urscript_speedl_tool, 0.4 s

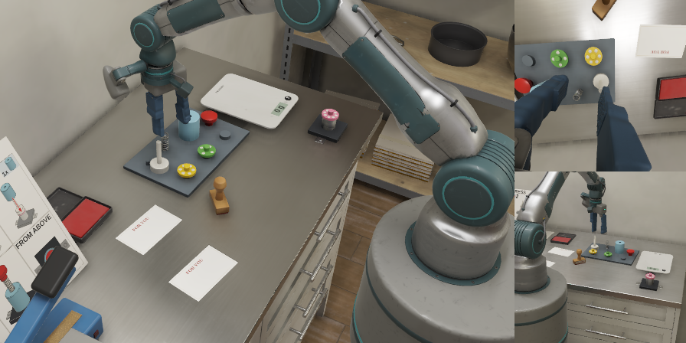R -149 927 1189, 1 100 -1, -76 1 -65, 51. Camera 1965, 5 66 75, 100 -7 0

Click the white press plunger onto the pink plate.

speedl(in_tool([-0.005, 0.024, 0.023, 0.00, 0.00, 0.00]), a=5)
rq_move(109)
